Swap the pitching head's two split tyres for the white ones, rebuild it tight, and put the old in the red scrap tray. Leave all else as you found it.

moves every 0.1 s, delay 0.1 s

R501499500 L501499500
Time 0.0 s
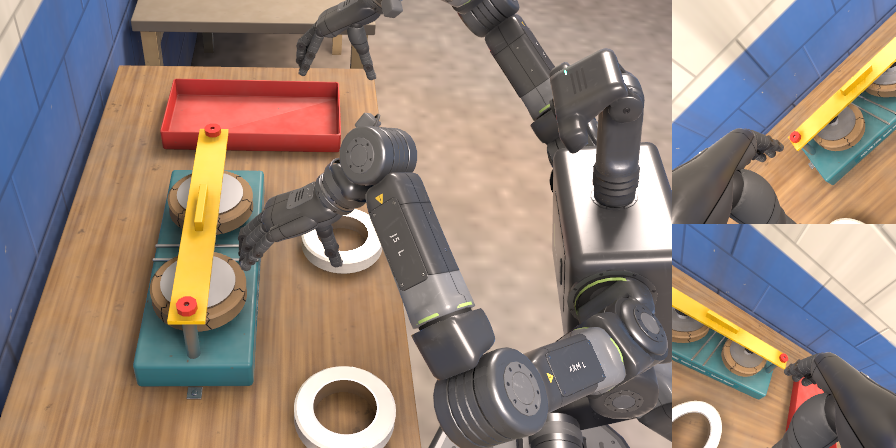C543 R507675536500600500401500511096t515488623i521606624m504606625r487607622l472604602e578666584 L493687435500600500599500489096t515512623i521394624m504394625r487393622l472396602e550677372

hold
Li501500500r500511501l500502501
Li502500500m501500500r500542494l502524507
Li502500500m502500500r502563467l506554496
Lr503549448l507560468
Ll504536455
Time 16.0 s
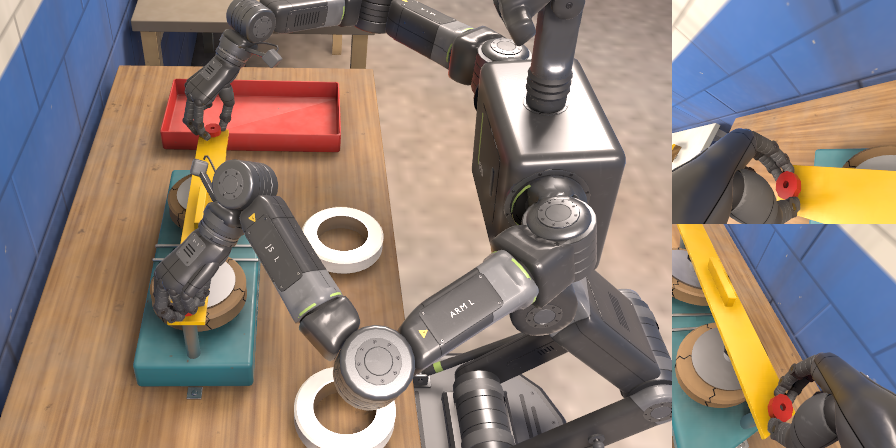C543 R449720553500600500427500432023t516528624i524566625m506566624r490540559l479540554e527684615 L452720440500600500573501568023t514474624i523435625m506436625r490460560l479460554e519698400

R501499499500497500500t500499500i500501500m500501500 Lt501501500i500498500m500499500e498491501
R501499499500499500500i500502500m500502500 L501499500500499500500t501501500i500498500m500499500
Rt499499500i500502500m500503500 Lt501501500i500498500m500498500e500493498
Rt499495499i500505500m500506500 Lt501503499i500495500m500494499
Rt499494500i500504500m500505501r500500502l500500502 Lt501505500i500495500m501491499r500500502l500500502
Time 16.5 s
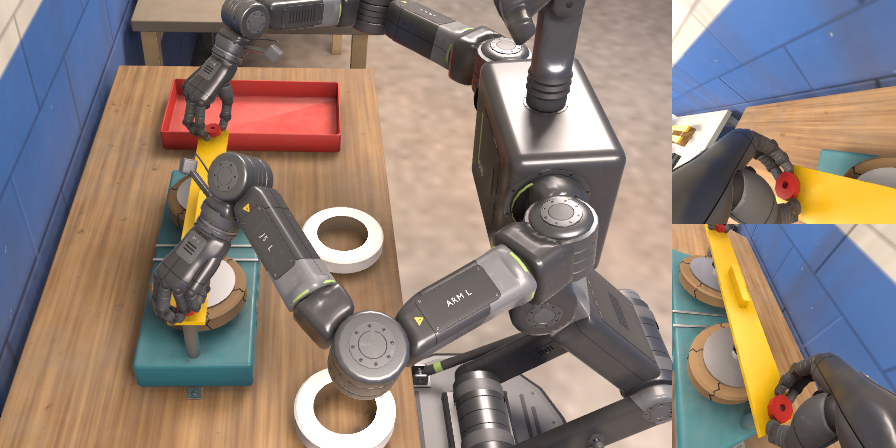C543 R449720553500600500429500429031t516524624i524570625m505570624r491540561l479540555e527685615 L452720440500600499571501571030t514477624i523431625m505432625r490460562l479461556e518695400

Rt499494500m501503501l500499503 Lt501505500i500496500m501494500
Rt499498501r500500502 Lt501502501r500500502
R502499500r500500502l500500502 Lr500500502l500500502
Lt500499500
Rt500501500r499500502l501500501 L502499499t500499500i500499500r500500502
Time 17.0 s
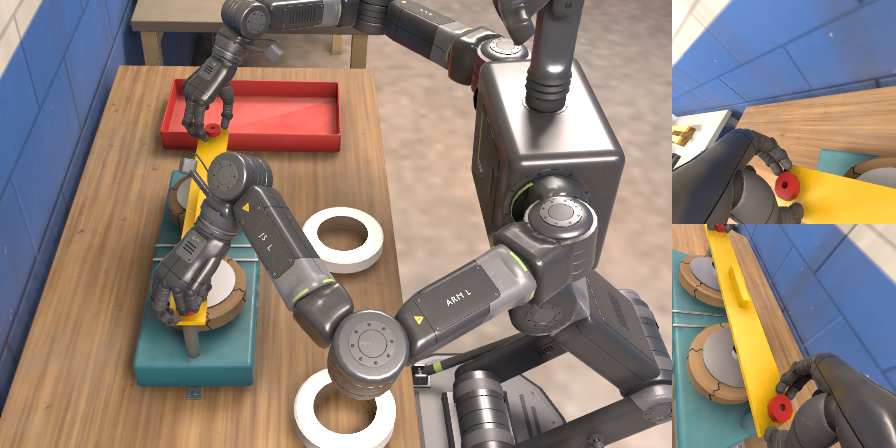C543 R449720553500600500429500429038t515520625i524573625m506573625r491540565l478539559e527685615 L452720440500600499571501571038t515480624i523427625m506426625r490460565l478461559e518695400

L502498499t500499500
Rr500500501
hold
hold
R504498487 L505499488e507493489
R504498479 L506499480e512484481
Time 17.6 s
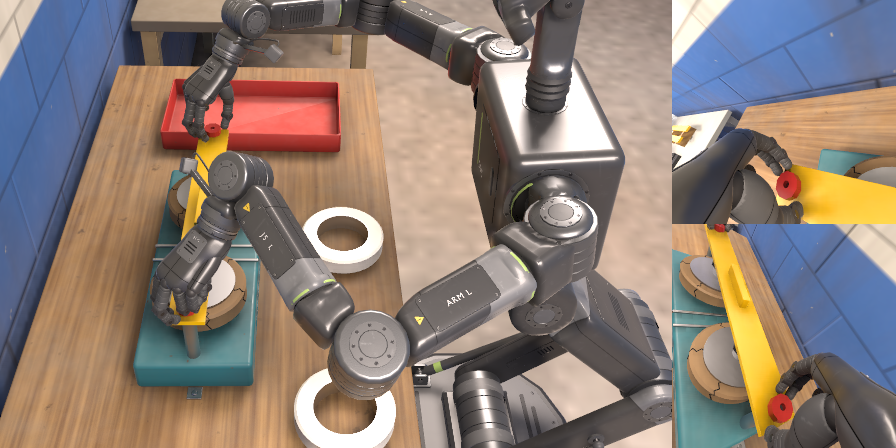C543 R449720552500600500429500430039t514519624i524573625m506573625r490540566l479539559e527685615 L453720439500600499571501571038t515480624i523427625m506426625r490460566l478461560e519694399

R491498493 L492498494e501480496
R478498515t507506500i500501501 L478499518e484486522
R485499531i500501500 L485499532
R505500527t498506499 L504499527t504495500e491494513
R528500502t499503500 L527499502e510486483
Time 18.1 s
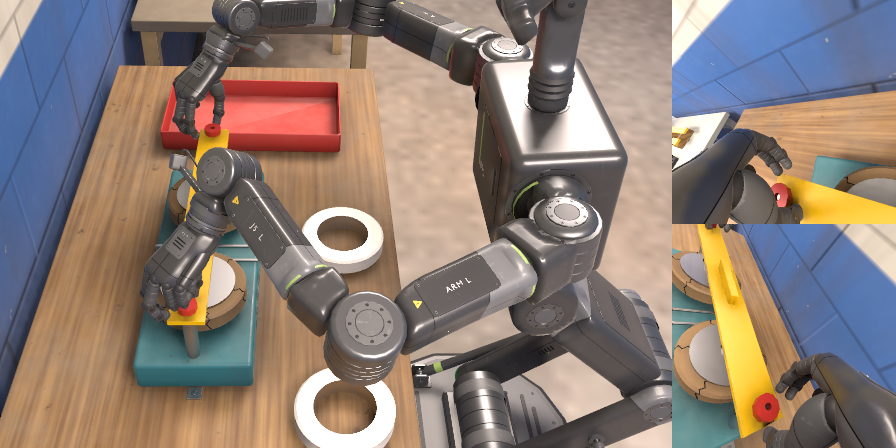C543 R445720557500600500429500429039t516520624i524575625m506573625r490540566l479539559e527685615 L449720445500600499571500571038t515480624i523427625m506426625r490460566l478461560e516689402

R537497476t499500500i500498500 L536497476e524478464
R524497463i501490499 L522498464t500501500e523479469
R501498470i501492500 L500499471t500501500m499506499e512488485
R475499497i501498500 L475499498i500503500m500502500e490494513
R464502524i501501500 L465501524
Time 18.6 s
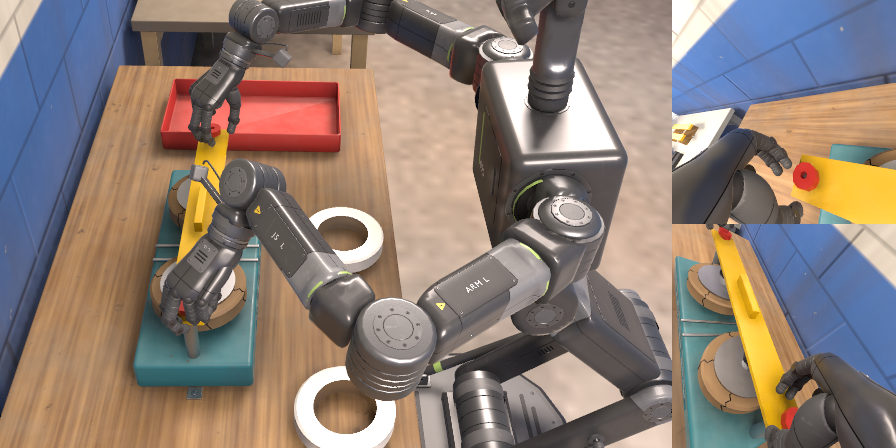C543 R450719548499600501429500429037t515520624i524572625m506573625r490540566l479539559e526684614 L454719435499600500571501571038t515480624i524426625m506427625r490460566l478461560e522681393

R480501535 L480499536
R505500529 L505498528t505495500
R529498501t498503500e518497517 L529498500t502497500
R538495475t500501500 L537497474
R525496462i501490499 L522498463m499503499
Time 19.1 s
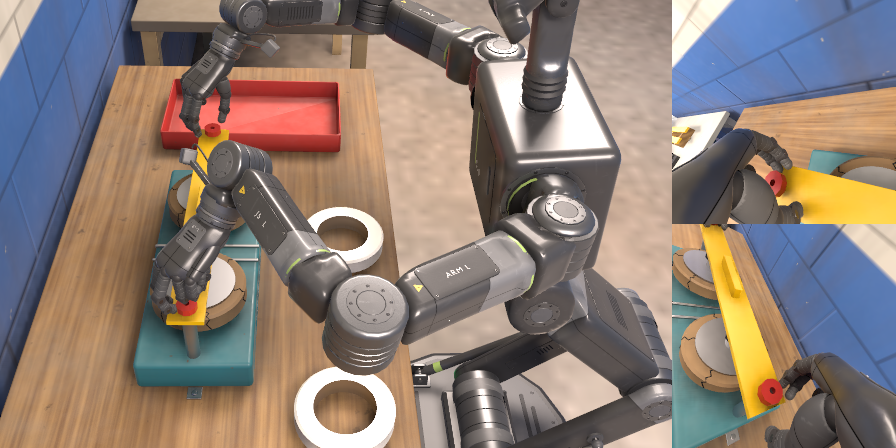C543 R450720555500600500428500430042t515520625i523579626m506575625r490540566l479539559e530684618 L454719442499600499571501570041t515479624i525424626m507422626r490460566l478461560e520681396

R501498470i501492500 L500499471m499506499
R475499498i500498500 L475499499i499503500m500501500
R464501524i500501500 L464501525
R481501534 L481501535e479496530
R505500528t494505499 L505499528
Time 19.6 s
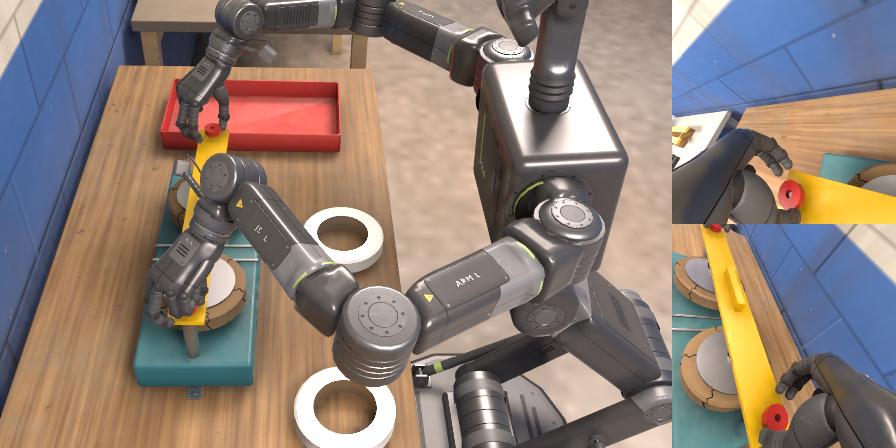C543 R444720555500600500429500430040t516518625i524573625m506573625r490540566l479539559e525685613 L448719442500600500571500570039t514481625i524427626m506427625r490460566l478461560e517681401

R529499501 L528498500
R537496475t500501500e511496510 L537497475
R525496462i501490499 L522498463
R506497464i501490499m503495499 L500499471m499506499
R483498491i501494500m505486498 L477499496i499504499m500501499
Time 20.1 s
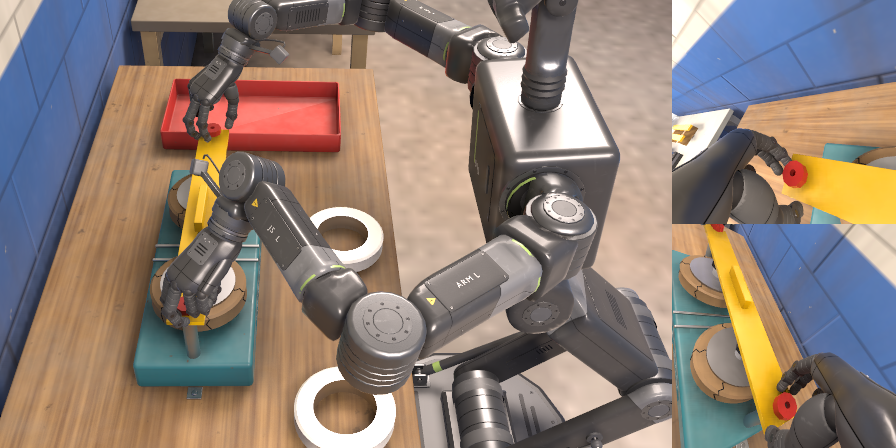C543 R452719549499600500428500430039t515521624i523573625m505577626r490540566l479539559e527684616 L456719436499600499571501571038t515479624i524426626m506427626r490460566l478461560e523681392

R468500522i501500500m502495499 L467500523i500501500
R480502535m501500500 L480500536
R503502529t494504499i500502500 L503500529i500499500e491498514
R527500502 L527499502e508498488
R537496475 L537497476e521500470
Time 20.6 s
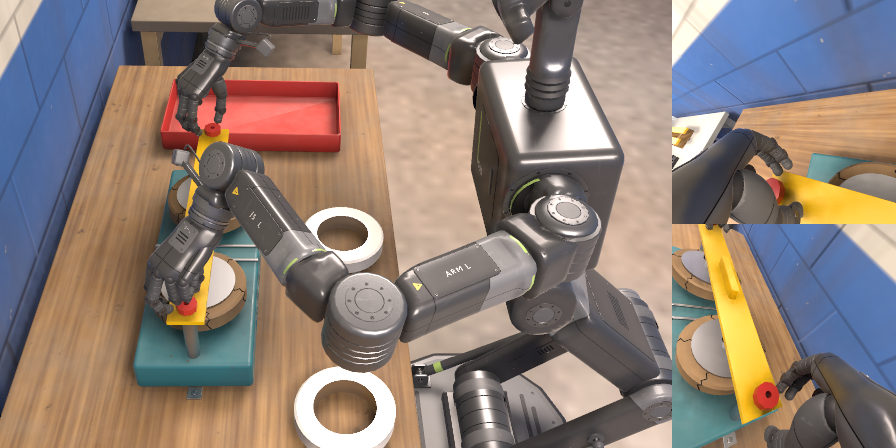C543 R447720558500600500429500430039t515521624i523575625m506573625r490540566l479539559e529685617 L452719446500600499571501570039t515480624i524427625m507424625r490460566l478461560e518681400

R523497463t501500500 L522498463m499503500e521502471
R500497470i500493500 L500499471m499507499e510501487
R475498498i500499500m500497499 L475499498i499504500m500502500e489499514
R465501524 L465500524i500501500e476498533
R482501534 L481500535m500499500
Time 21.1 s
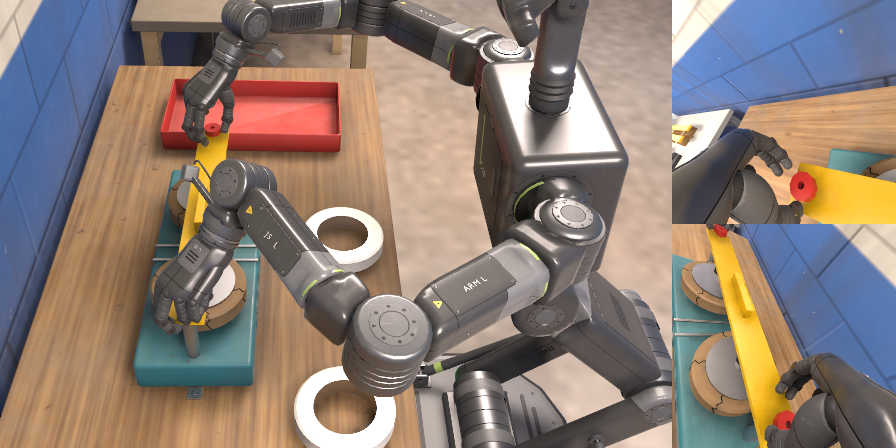C543 R446719551500600500429500429042t521516625i524573625m506573625r490540566l479539559e525685612 L450719438500600500571500570041t510484624i523427625m507427625r490460566l478461560e519681397

R505501529t493505500 L505499528
R528499501 L529499501
R537496476t499501500 L537497475
R522497464i500497500e495496496 L521498463
R500498471t501500500i500493500 L499499471m499507499e510499487
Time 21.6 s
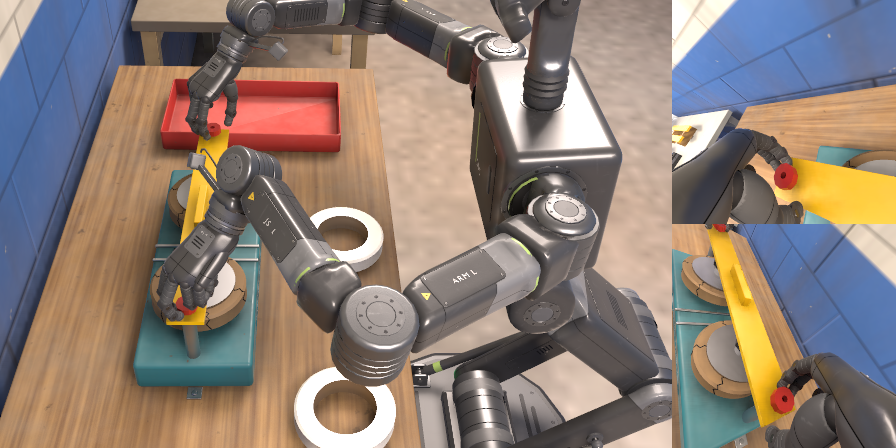C543 R453720551500600500429500430039t514521624i524574625m506576625r490540566l479539559e529685617 L457719438499600499571501571039t515479624i524424626m507425625r490460566l478461560e523682393

R475498498i500498500 L475498499i499503500m500502500e490496513
R465500524 L465499525
R481501535i500501500 L481500535m500499500
R503501529t494505499 L503500528
R516499504 L516499504
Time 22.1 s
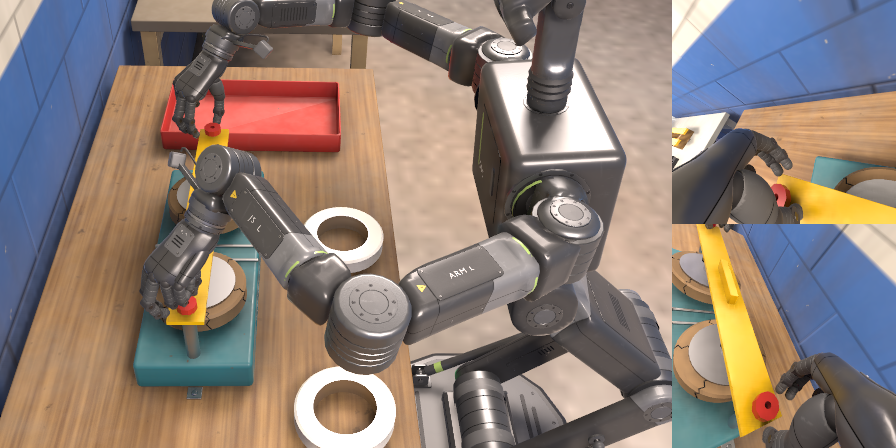C543 R445720558500600500429500430038t515520624i524573626m506573625r490540566l479539559e527685615 L449719445500600499571500571038t515480625i523427626m506427625r490460566l478461560e517681401

R517496482 L517498483
R510497479 L510498478
R505498487 Lm499502500
hold
hold
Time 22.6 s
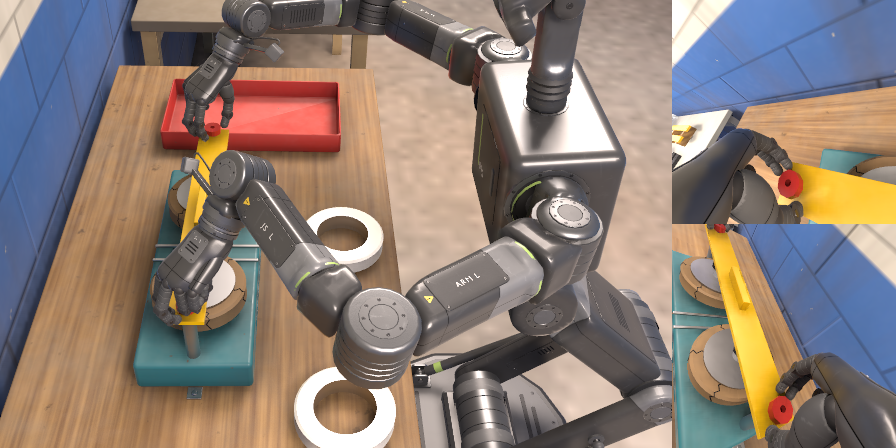C543 R449719552500600500429500429038t515521624i524574626m506573625r490540566l479539559e527685615 L453719440500600500571501571037t515479624i523427626m506426626r490460566l478461560e520682396

hold
hold
R505499487 L505499486
R505499479 L505499479
R491499494 L491499494e498498503
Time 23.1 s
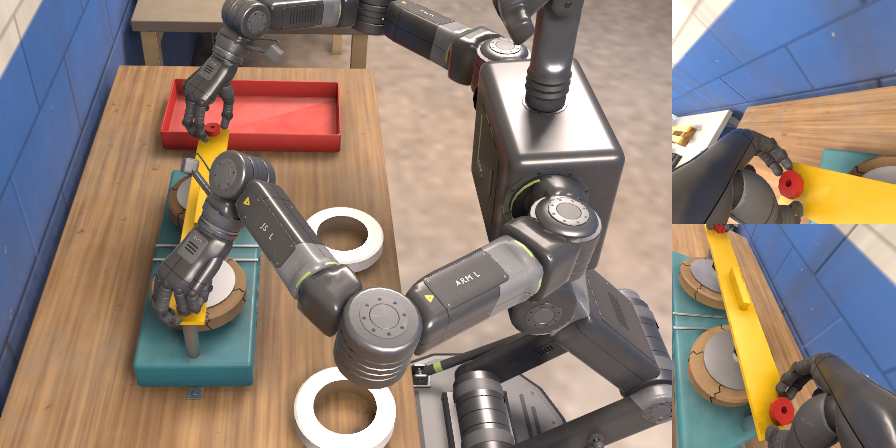C543 R450720549500600500429500429038t515521624i524574626m506573625r490540566l479539559e526685614 L454719436500600499571501571037t515479624i523427626m506427626r490460566l478461560e522682394

R476499519 L477499519e482496526
R484499533t499501500 L485499533t501499500e481496528
R504500529t496505500 L504500529t505495500
R527499503 L527500502
R537497476 L536497476t500499500
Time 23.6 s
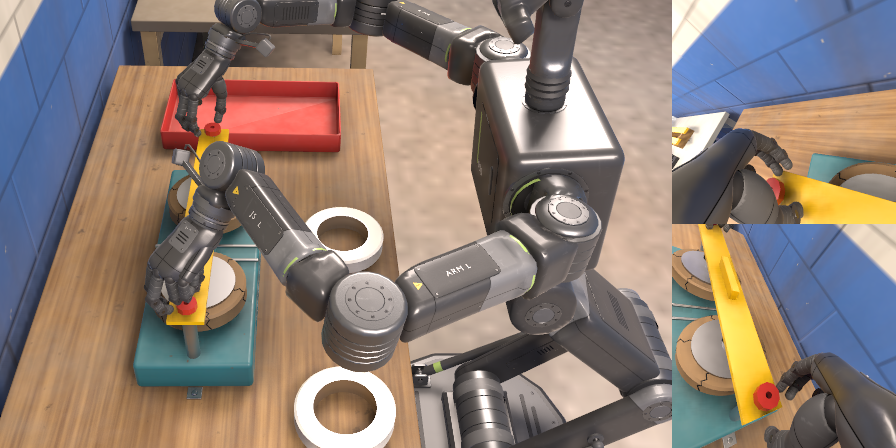C543 R448720558500600500429500430039t515520624i523576626m506573625r490540566l479539559e529685617 L452719445500600499571501570039t515479625i523427626m507423626r490460566l478461560e518681400

R522497464e495496496 L522498463
R500498471i501493499e485496486 L499499471m500506498
R475498499i500498500e482498483 L475499499m500502499
R465500524e488500488 L465499525t500501500m500500499
R480501535i500501500 L481500536m500499501
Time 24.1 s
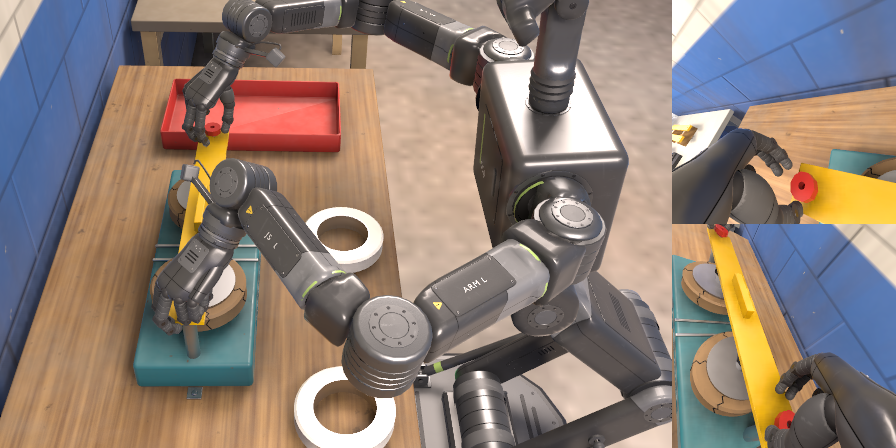C543 R447719551500600500429500429042t520516625i524573626m506573625r490540566l479539559e525684613 L450719438500600500571500571041t509483624i523427626m506427625r490460566l478461560e519681397

R504501529 L504499528t506496500m500499501
R528499501 L528499501
R537496475 L537497475e522499469
R522497463 L522498463m499503499
R500498471i500493499 L499499471m499507498
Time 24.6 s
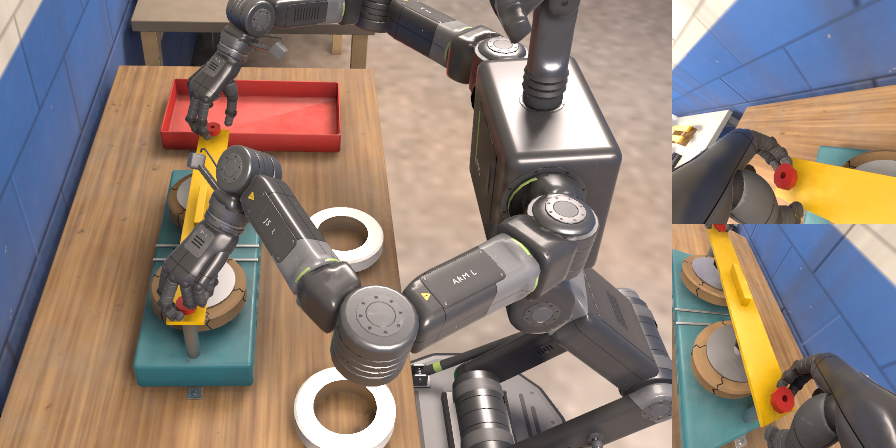C543 R453719551500600500429500430040t515520625i524575626m506576626r490540566l479539559e529684617 L457719438499600499571501571040t515480624i524424626m506425626r490460566l478461560e523681393

R475499498i500498500 L475499499m500502499
R465501524 L465500525
R481501535i500501500 L481500535m500499500
R505501529 L505499527
R528498501 L529499500e509499486
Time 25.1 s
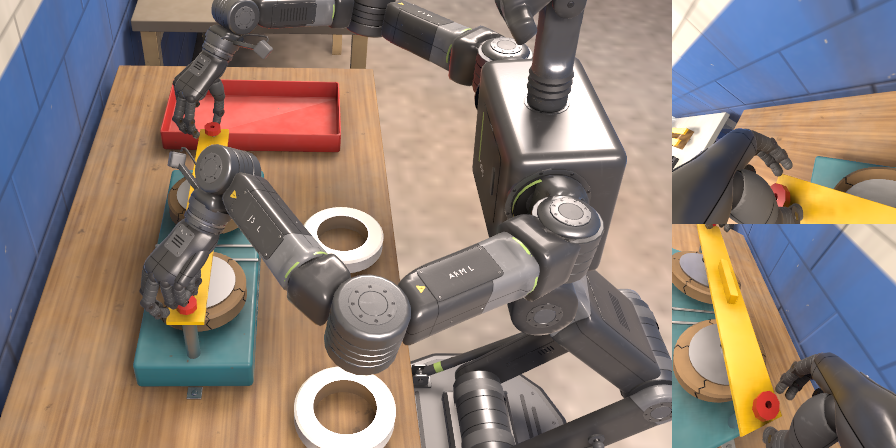C543 R445720558500600500429500430039t515520625i524575625m506573625r490540566l479539559e527685615 L449719445500600499571500570038t515480624i523427626m506427625r490460566l478461560e517682401

R537496475e512496511 L538497475
R522496464i500497500 L522498464
R500497470i500493500 L499499471m499507499
R475499498i500498500 L475499499m500502500
R465501524 L465500524
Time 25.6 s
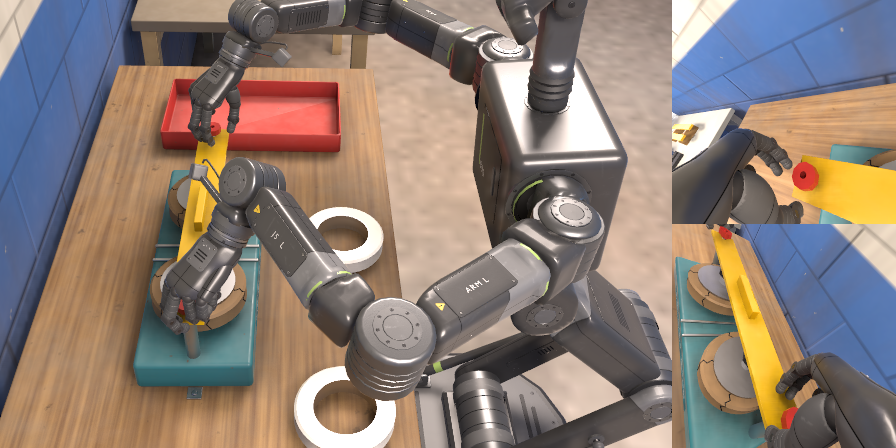C543 R450719548500600501429500429037t515521625i524572626m506573625r490540566l479539559e526684613 L454718435499600500571501571037t515480624i523427626m506427625r490460566l478461560e522681394

R482501535i500501500 L481500535m500499500
R505500529t494505499 L505499527
R528498501 L528499501
R537496475 L537497475
R522497463e496496496 L522498463e521499471
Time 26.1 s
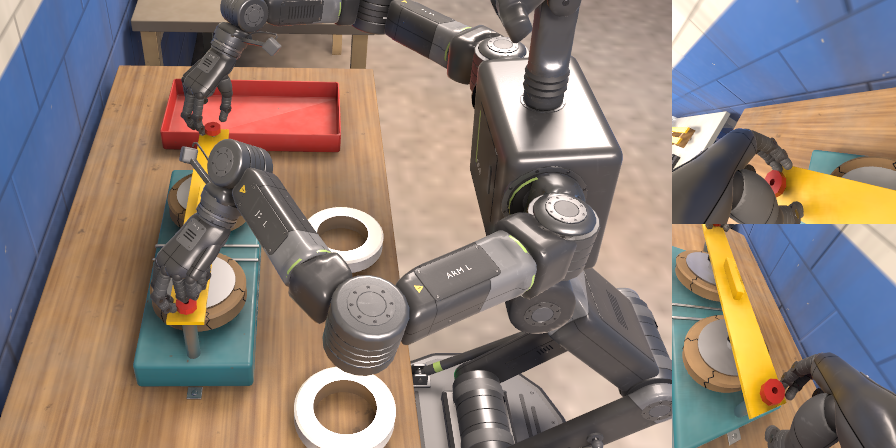C543 R451719555499600500429499430042t515520624i523579626m506576625r490540566l479539559e530685617 L455718442499600499571501570042t515480624i525424626m507421626r490460566l478461560e520682396

R500498470i501493499 L500499471m500507499
R475498498i500498500 L475499499m500502500
R465501524 L465500525
R481501535 L481500535m500499500
R505501529 L505499527
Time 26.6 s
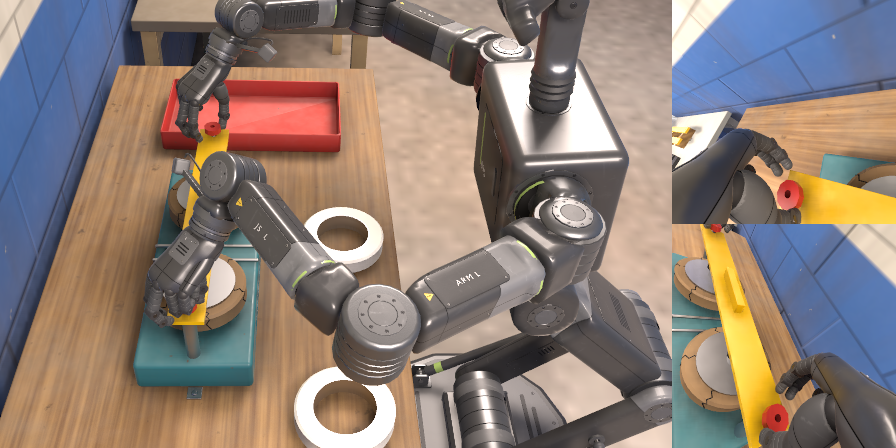C543 R444719555500600500429500430040t516518624i524573626m506573625r490540566l479539559e525685613 L448719442500600499571500570039t514482625i523427626m506427625r490460566l478461560e517681401

R528499501 L528499500
R537496475t500501500 L537497475e522500468
R522496463i501498499e496496496 L522498463e521499471
R500497471i501494499 L500499471m499507499e510499487
R475497499 L475499499m500502500e488498516
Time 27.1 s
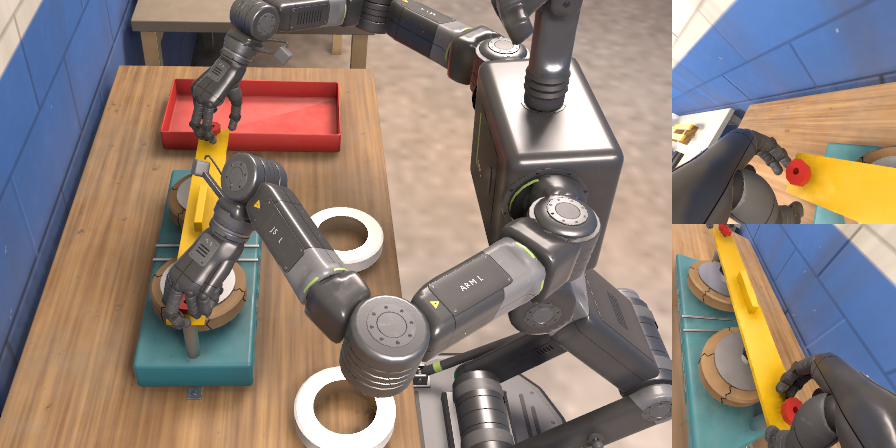C543 R452718548499600500429500429038t515520624i524573625m506574625r490540566l479539559e527684615 L457718435499600500571501571038t515480624i524427626m506427625r490460566l478461560e523681392

R465502524 L465501525
R481501535 L481500536m500499500
R503501529i500501500 L503499527
R517499504 L516498503
R516496482 L517496482
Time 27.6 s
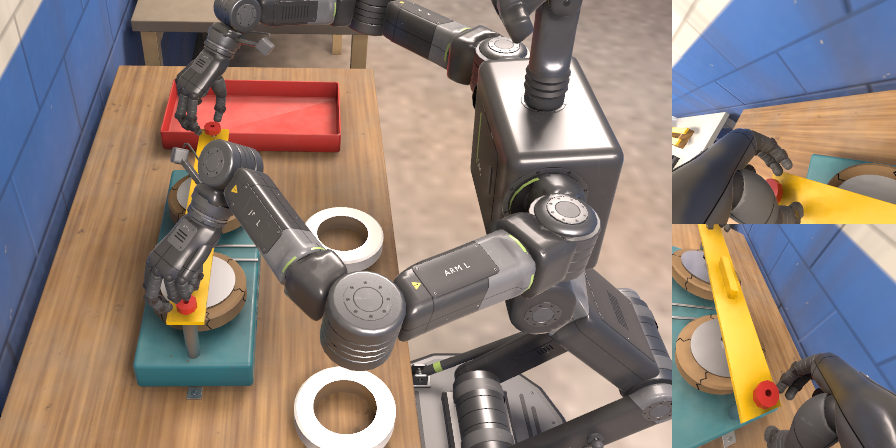C543 R447719558500600500429500430038t515520624i524574625m506573625r490540566l479539559e528685616 L451719446500600499571501571038t515480624i523427626m506426625r490460566l478461560e517681401

R509497478 L510498478
Ri500498500 Lm500502500
hold
R500500502
R501499501
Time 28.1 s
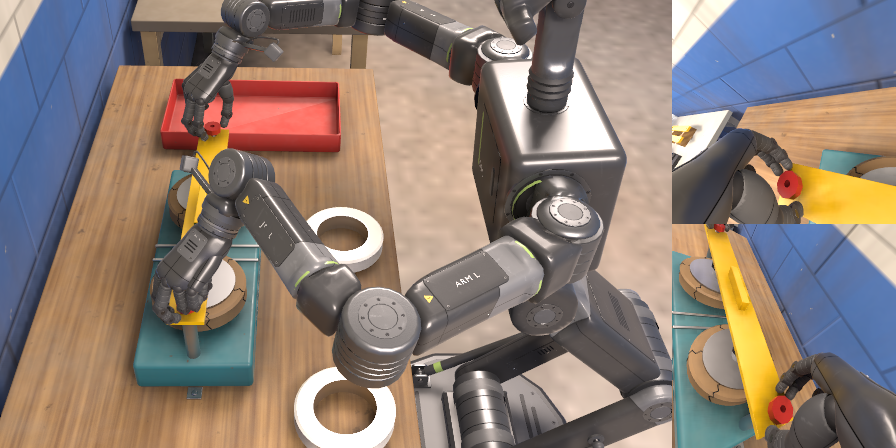C543 R449719553500600500429500429038t515520624i524573625m506573625r490540566l479539559e527685615 L453718440500600499571501571038t515480624i523427626m506427625r490460566l478461560e520682397

hold
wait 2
R501498499
hold
hold
R505498487 L505499487
